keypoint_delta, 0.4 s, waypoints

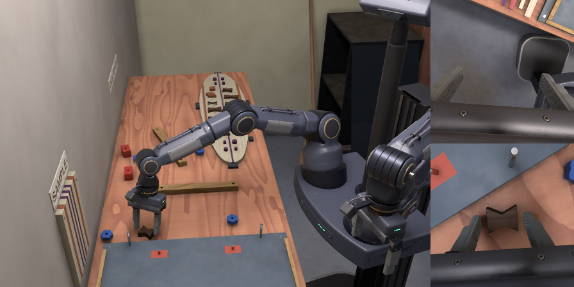R -239 1048 1132, -9 97 -22, -93 0 37, 60. L 327 771 755, 0 100 0, -32 0 95, 110. Base. Camera 1080, -1 54 84, 100 2 0

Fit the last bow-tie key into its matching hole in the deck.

R500506500474501510526501490 L500500500 B500500500
